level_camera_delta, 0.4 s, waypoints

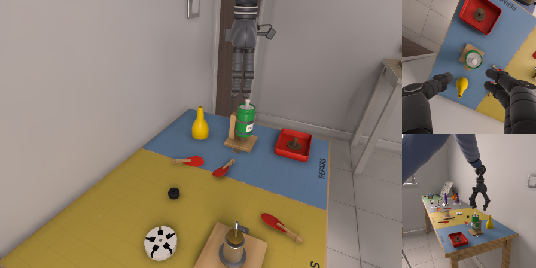R 114 236 649, 0 100 0, -3 0 -100, 70, tips 0 -47 177, 15 45 178, -15 45 178. Base. Camera 436, 0 54 84, 100 -1 0

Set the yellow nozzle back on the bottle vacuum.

R468496508500413501502t500499500i500501500m500501500 B500500500
